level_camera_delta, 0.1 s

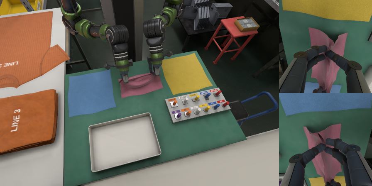R -76 627 413, 0 100 0, -23 0 97, 0, tips 0 -10 142, 12 8 144, -12 4 145. L 80 627 456, 0 100 1, 26 1 -96, 0, tips 0 10 143, 12 -4 145, -12 -6 144. Base. Camera 707, 0 89 46, 100 0 0

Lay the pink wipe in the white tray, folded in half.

R499467498500501500500t500507497i500496498m500491496 L499468498500500500500t500492497i500508497m500507498 B500500500
